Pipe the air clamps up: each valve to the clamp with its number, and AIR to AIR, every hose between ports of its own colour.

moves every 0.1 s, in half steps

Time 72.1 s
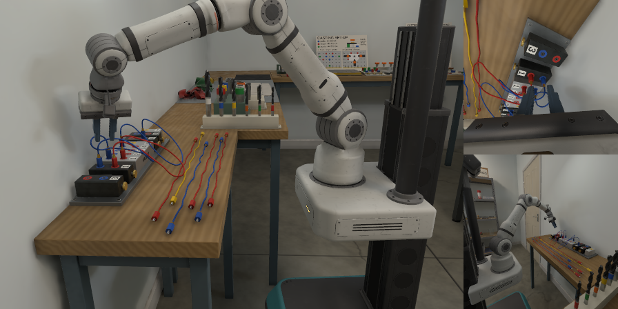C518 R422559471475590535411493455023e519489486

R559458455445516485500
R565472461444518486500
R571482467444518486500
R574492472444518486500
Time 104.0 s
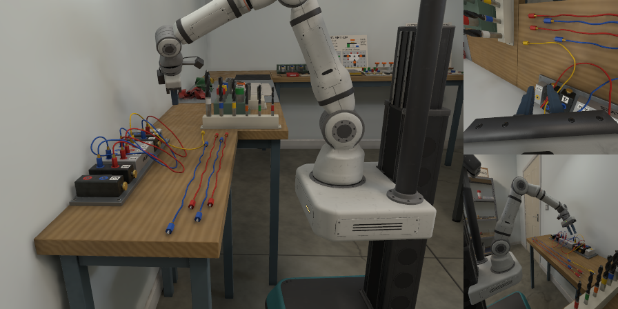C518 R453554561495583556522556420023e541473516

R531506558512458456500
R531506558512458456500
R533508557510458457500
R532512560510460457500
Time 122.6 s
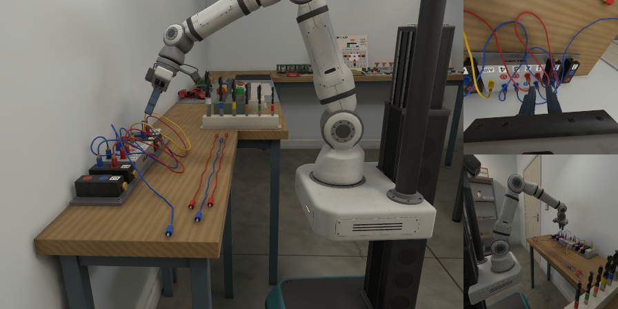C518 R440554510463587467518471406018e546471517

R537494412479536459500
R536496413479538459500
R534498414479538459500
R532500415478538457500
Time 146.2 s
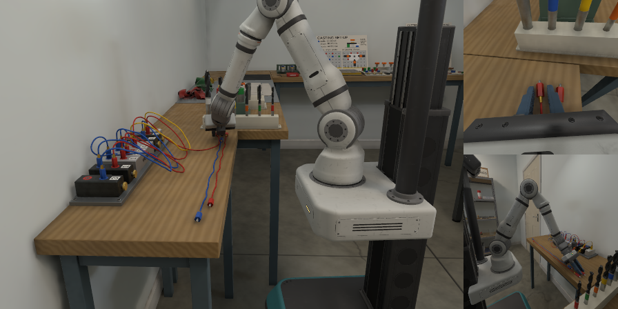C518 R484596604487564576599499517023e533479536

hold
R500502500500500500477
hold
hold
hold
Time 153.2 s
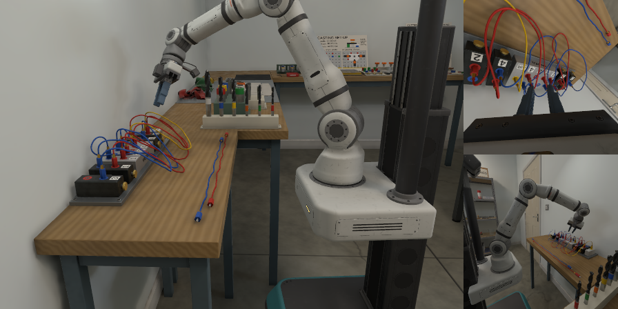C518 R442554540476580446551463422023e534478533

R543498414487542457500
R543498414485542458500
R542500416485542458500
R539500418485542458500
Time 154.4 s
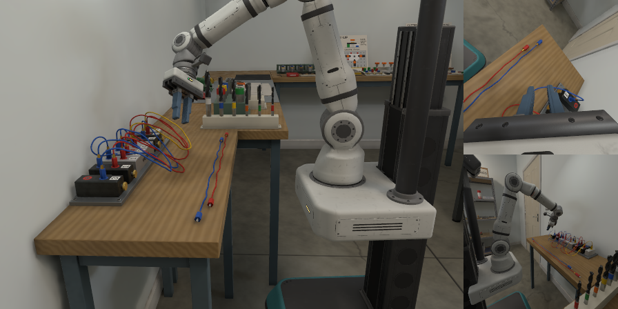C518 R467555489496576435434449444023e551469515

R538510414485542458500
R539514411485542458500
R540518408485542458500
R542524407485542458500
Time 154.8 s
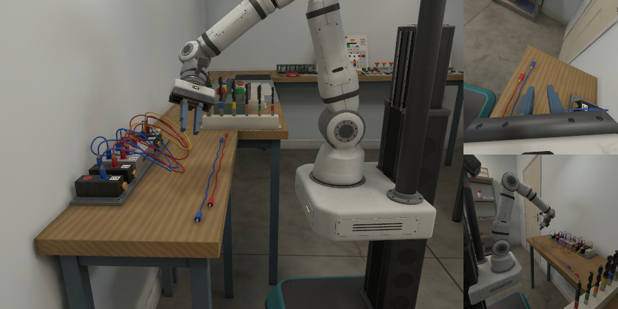C518 R475558471498570429409469472023e555468512

R541540406487542457500
R537560408487542457500
R527580422489534465500
R515594445493520479500
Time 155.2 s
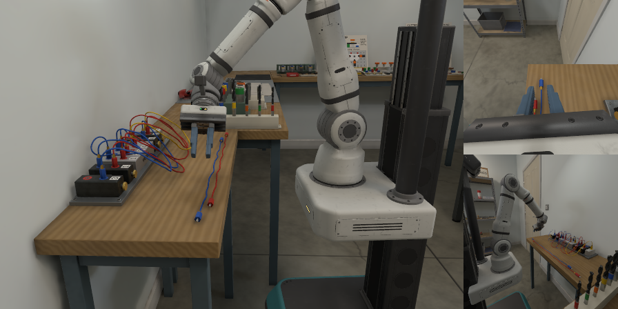C518 R482569453497565424400496501023e552469508

R504590466497508490500
R500572479
R501546490
R501520497
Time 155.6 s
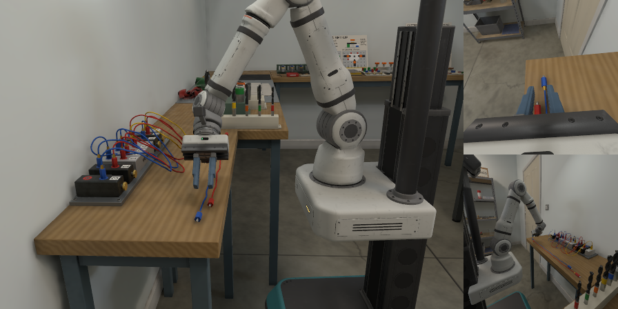C518 R483584448497564423400501505023e540473504

R500504500
hold
hold
R490520474501498502500
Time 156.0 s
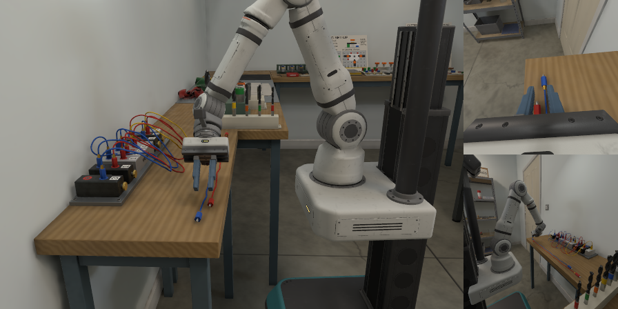C518 R483585447497564423400500505023e539473504

R483540450501496502500
R485552444
R493546460
R500534479
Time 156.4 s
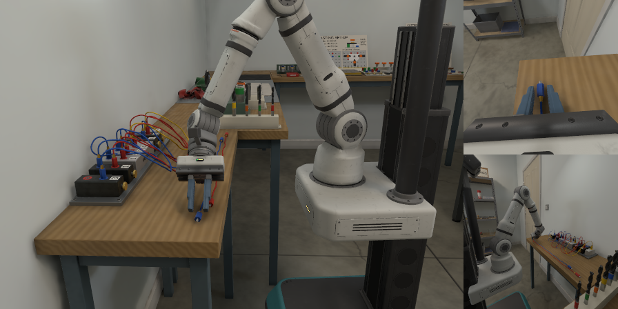C518 R480594438498564423400500503023e530479497

R500524491
hold
hold
R501502502500500500477
hold
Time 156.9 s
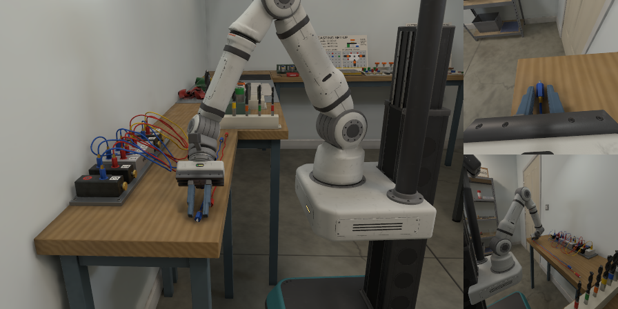C518 R480596437498564423400500503023e528480496

hold
R500502500
hold
hold
R498498501
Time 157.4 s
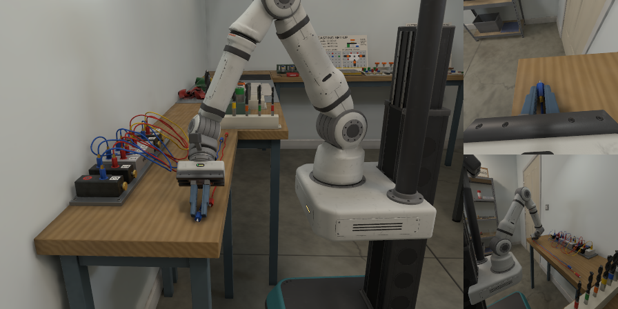C518 R481596437498564423400500503013e528480496

R499474510
R500444521503498501500
R498410533512494505500
R492396543524490509500
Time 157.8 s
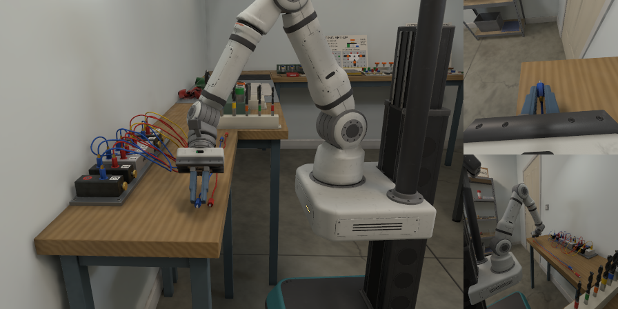C518 R480587441498566425400499501013e536475500

R478400558537484516500
R464414574545482518500
R448434582550480520500
R442450584552480519500
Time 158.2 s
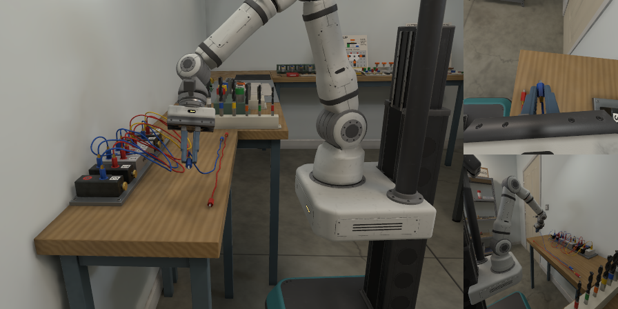C518 R474569455497585447402488487013e551469505

R439464583552480519500
R438472581550480520500
R439478578551478521500
R439482578553478520500
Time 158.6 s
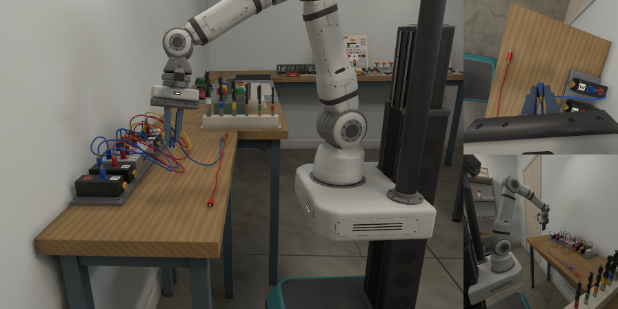C518 R462562472489597479407483468013e550469505

R436484578552480519500
R436486578552480519500
R435490580552478519500
R434490581553478520500
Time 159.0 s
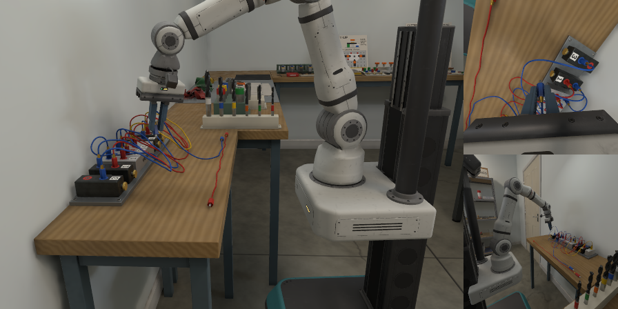C518 R449559488476596512415485449013e546471503

R426492584550478520500
R419494585550478520500
R410500588549480518500
R401506584545482518500
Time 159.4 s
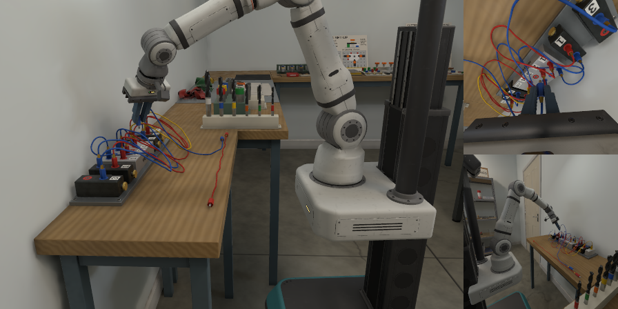C518 R432557505460583538425495434013e539474502

R398526560529488511500
R404546534
R427564514
R456570507
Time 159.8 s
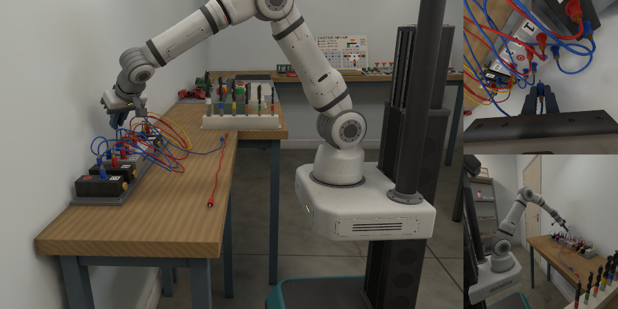C518 R413564514454576547429500430013e523482502

R482562501
R495546498
R502526499
hold
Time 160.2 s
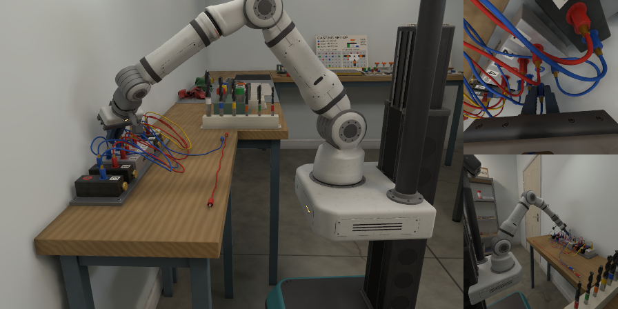C518 R411573514454576546429500430013e518486501

hold
hold
R499516498502500499500
R498528497
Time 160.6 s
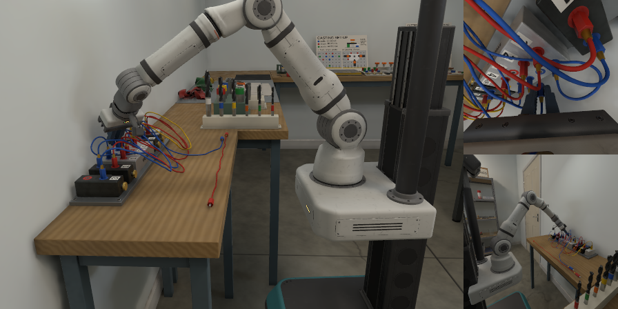C518 R411575514454576547429500430013e518486501

R498534497
R499526498499498498500
R500528500
R499532503495500496500
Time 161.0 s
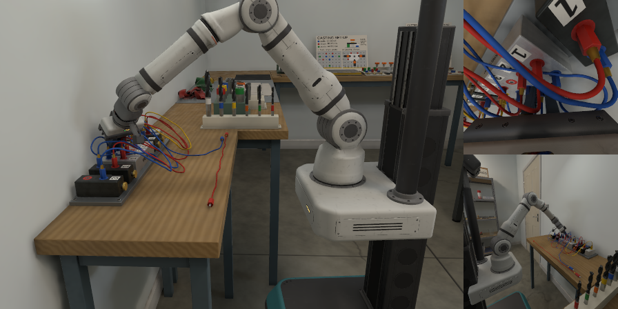C518 R411580514454576546429500429013e515488500

R499542503493500492500
R499552503492500491500
R499546503
R499544503
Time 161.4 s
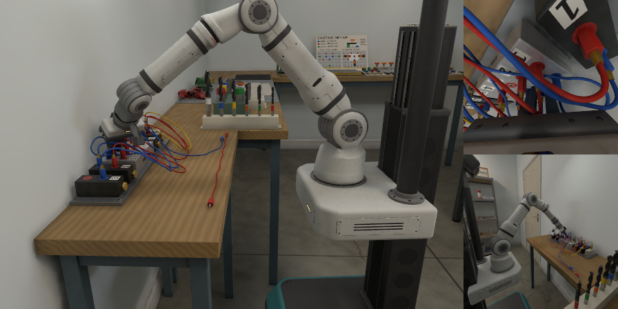C518 R411581514454577545429500429013e514489500

R498530501499500494500
R500514500501500497500
R500504500502500499500
R500498500
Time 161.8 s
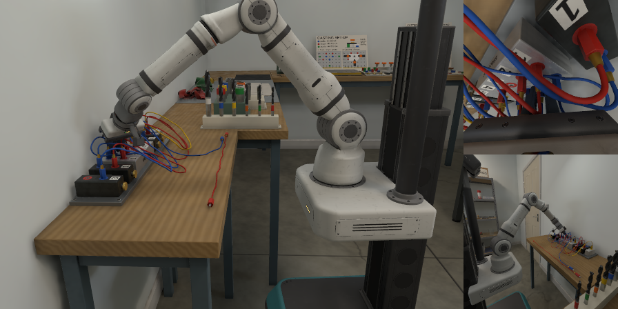C518 R411581514454576546429501429013e515489500

hold
hold
hold
hold
R500498500501500502510
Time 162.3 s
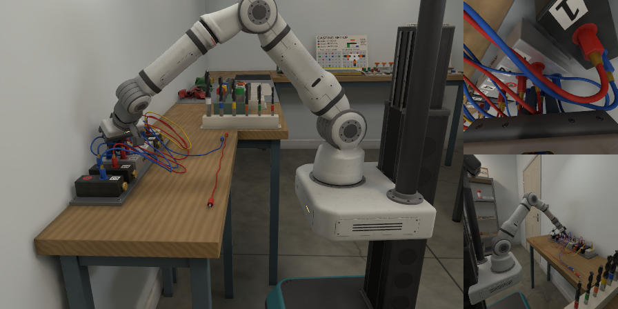C518 R411581514455576546429501429013e515488500

R500498500501500502505
hold
hold
R508486493
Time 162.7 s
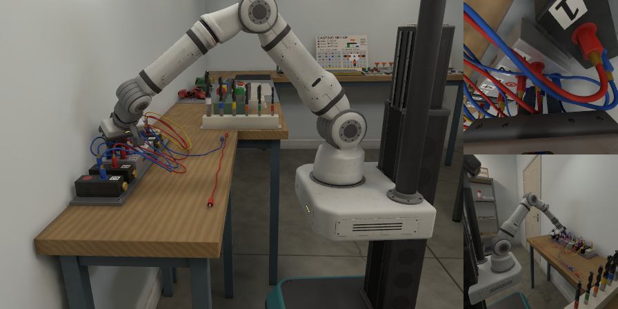C518 R411581513454576546429500429018e515488500

R522464478
R541434463
R558414453
R572408464504492491500
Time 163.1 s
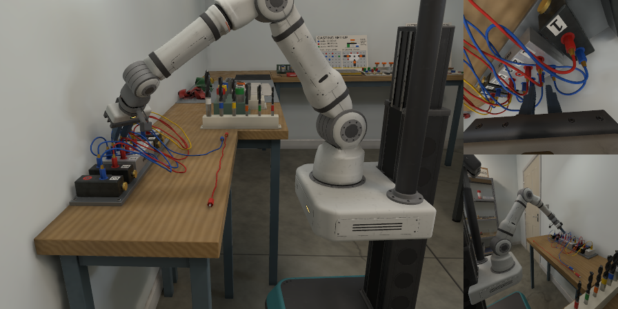C518 R420567506454576546430501429018e524482499

R582420486511476475500
R584440514518464462500
R582460539520460459500
R576476553520460459500
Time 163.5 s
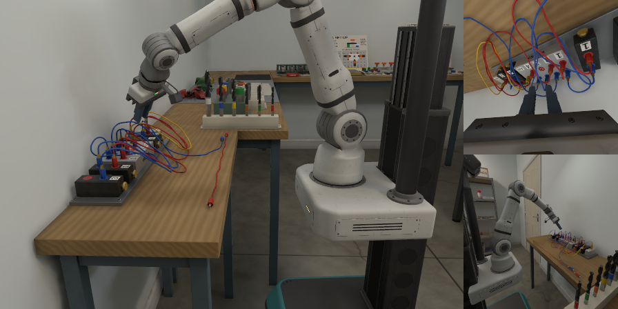C518 R437556510462581545452525416018e540473502

R569484560520458459500
R564490560520458459500
R560494560520460459500
R557496560520460459500
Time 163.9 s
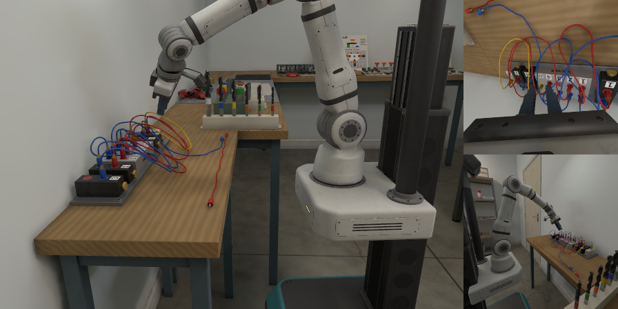C518 R450554522472584547488546412018e549470507

R555498561520460459500
R554498559520458459500
R554500559520458459500
R551500558520458459500
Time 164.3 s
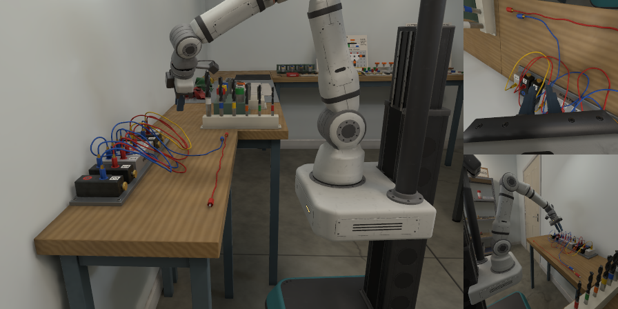C518 R461554534482584551529555421018e555468510

R550502559520460459500
R550504559520460459500
R550506559520460459500
R552506560520458459500
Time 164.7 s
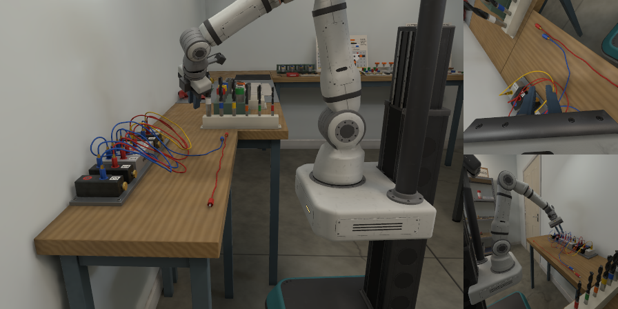C518 R471555546490580559564551443018e559467511

R553508562520458459500
R552510563519458461500
R553514564519460461500
R553520564520460459500
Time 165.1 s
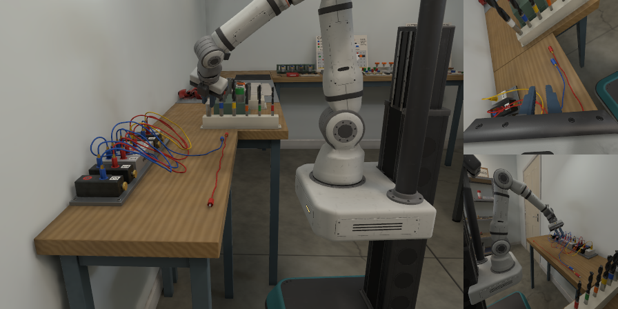C518 R482557559493574567589534472018e564466513

R552528567520460459500
R546542566520458459500
R541560564519458461500
R528580553517464465500
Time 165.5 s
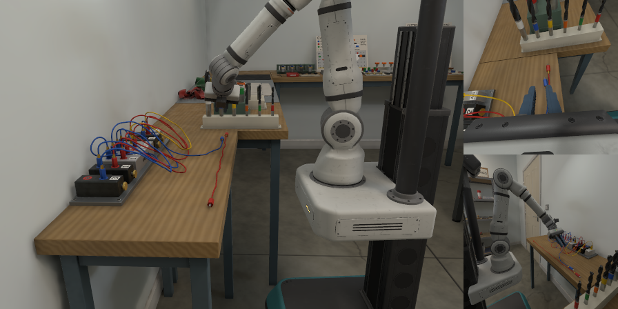C518 R491567572492566574600509503018e564466514

R514592540511476475500
R504588528506486487500
R501572518
R501546511502498499500
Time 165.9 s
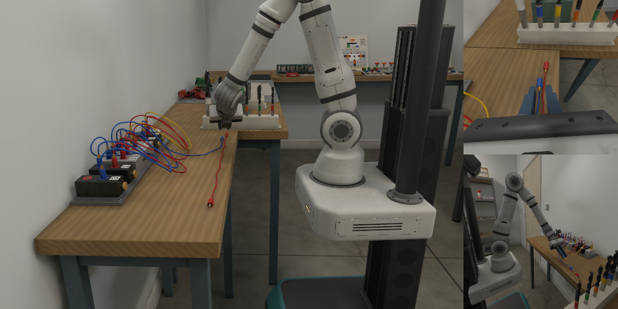C518 R492584578491564576599500512018e549470519

hold
R498504501
hold
hold
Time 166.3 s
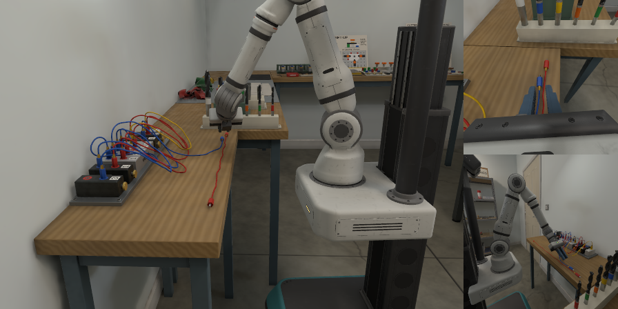C518 R491585578491563577599499512018e546471520

hold
R491518526498510501505
R484538548497518499500
R485542547499514498500
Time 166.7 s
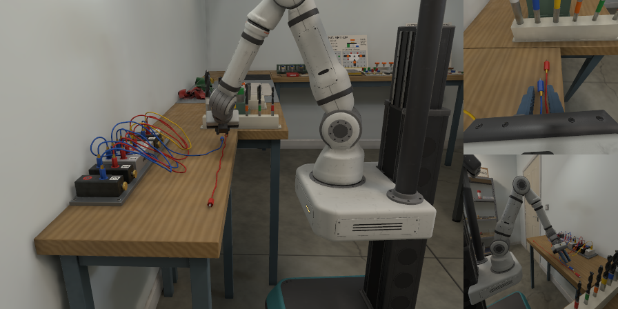C518 R489590584497565576600499505023e540473523

R495528528500506500500
R500520516
R499524514
R499524510
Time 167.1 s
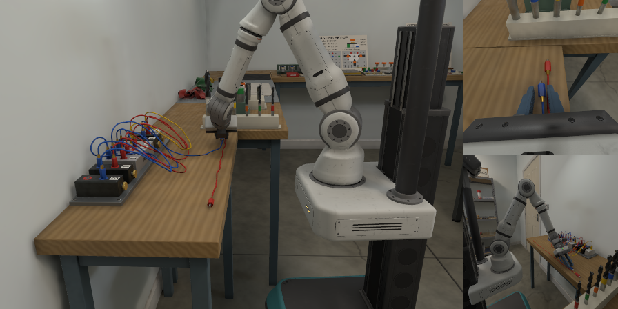C518 R489595588498564576600499503023e534477527

R500518504
R501510502
hold
hold
R501506502500500500477
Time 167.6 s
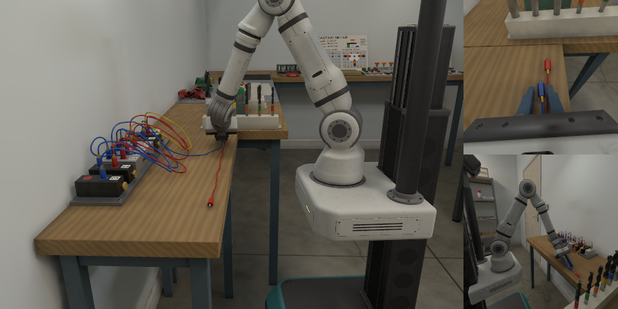C518 R489596588498564577600499504023e532478528

hold
hold
hold
hold
hold
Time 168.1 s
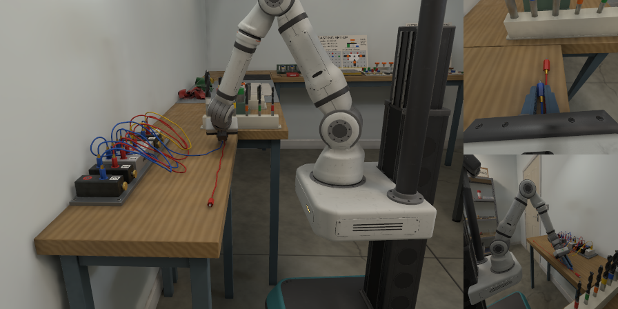C518 R490596588498563577600499503013e532478528

hold
hold
R495478491
R496446481495500503500
R495412471481506506500
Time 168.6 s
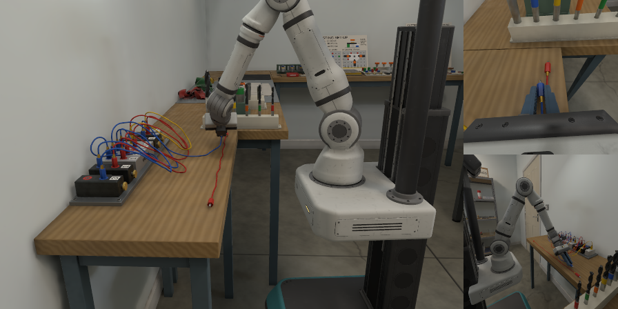C518 R489589586498565576600500503013e537475525

R493396467465512511500
R475398468453518515500
R457412469448520518500
R439432473448518518500
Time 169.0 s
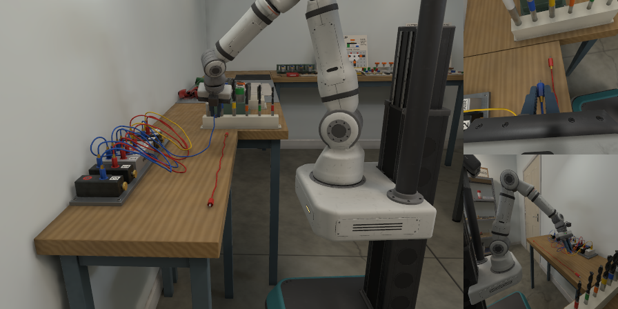C518 R483570579497586551599510489013e555468520

R427448477446518519500
R422462480445518517500
R418470482445518517500
R417476483446520519500
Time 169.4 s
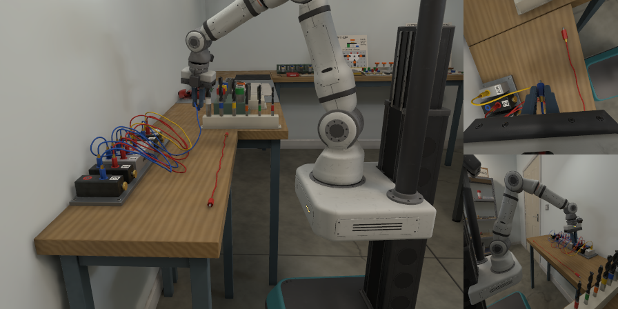C518 R467562575491598516595514472013e550470525

R418478485446520519500
R416482486446518519500
R414486487446518519500
R410488487445520517500
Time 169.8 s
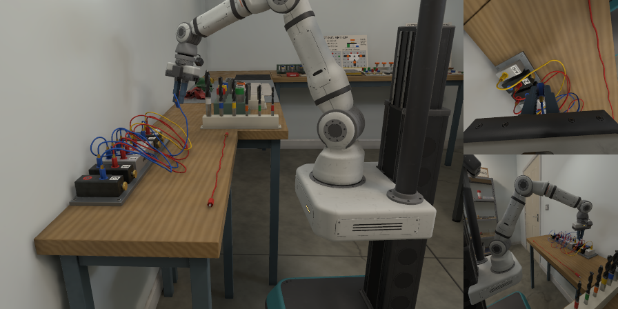C518 R449558572478596482588512454013e539476535

R407490486445520517500
R399496488445520517500
R393504490450520517500
R390524493461514513500
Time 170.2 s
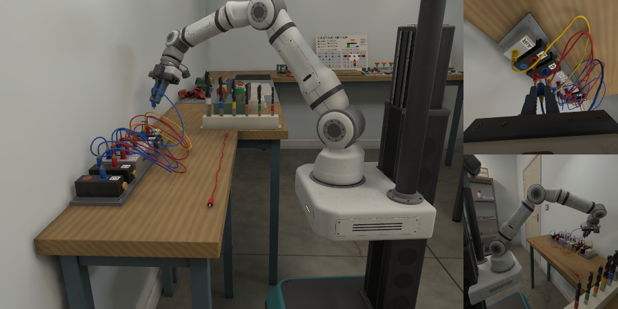C518 R428557570464581453580502441013e526487546

R399542495475510509500
R423558498
R452564500497502502500
R478558498
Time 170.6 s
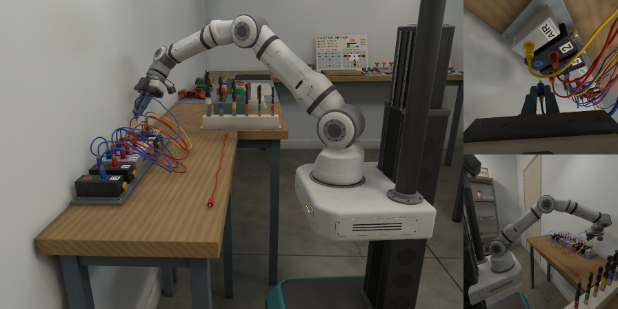C518 R414568570460576448579500439013e514500552

R493546499
R502526499
hold
hold
hold
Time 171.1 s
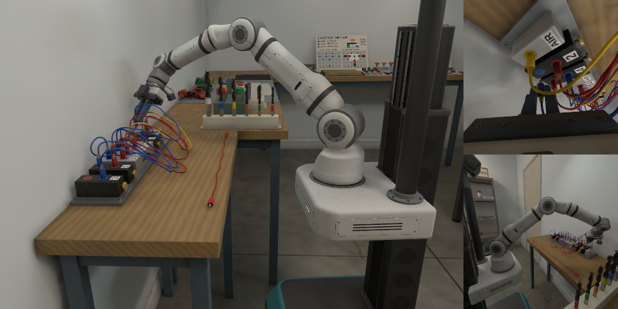C518 R414573570460576448579500439013e512502553

R499512498
R498522497
R499528498
R500526500
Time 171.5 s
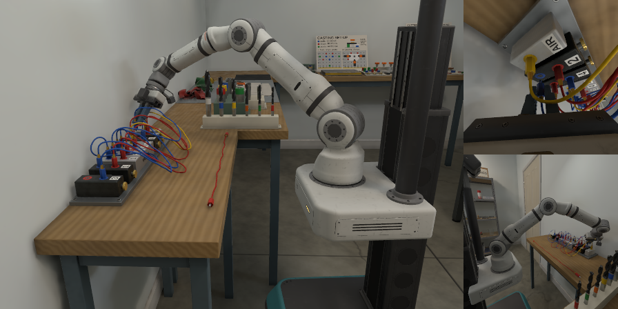C518 R414577569460576448579500439013e511503553

R502528499502500499500
R499532498502500496500
R499542498506500494500
R499552498508500491500
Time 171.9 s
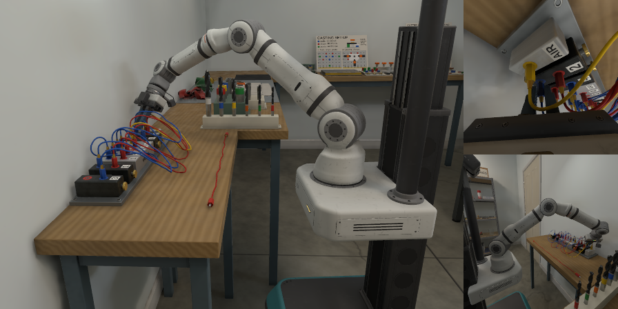C518 R414580569460576449579501439013e510504553

R499552498
R499548498
R500526500500500496500
R500510500496500498500
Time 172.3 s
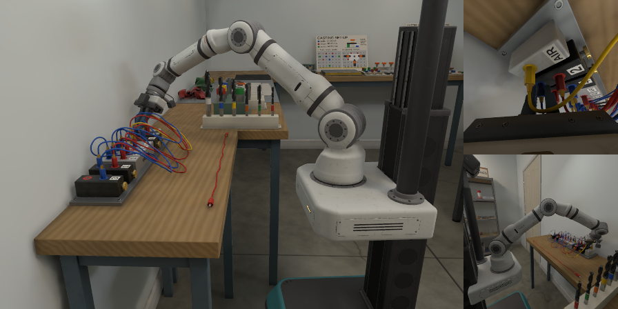C518 R414581569460577450579501438013e510504553

R500500500496500498500
R500494500497500499500
hold
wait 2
R502494499498500501510
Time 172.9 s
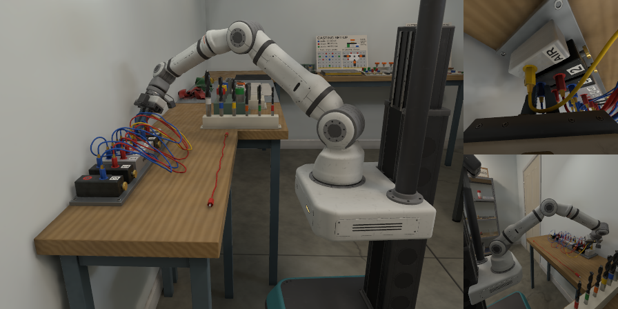C518 R414581569460576449579500438013e510504553

hold
hold
hold
hold
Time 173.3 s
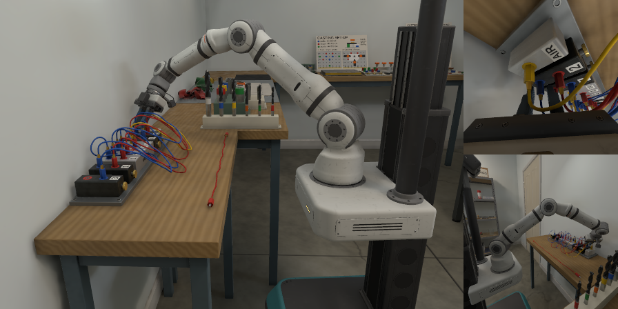C518 R414580569460576448579500438023e511504553

hold
R508486509
R519464526
R537436546503498498500
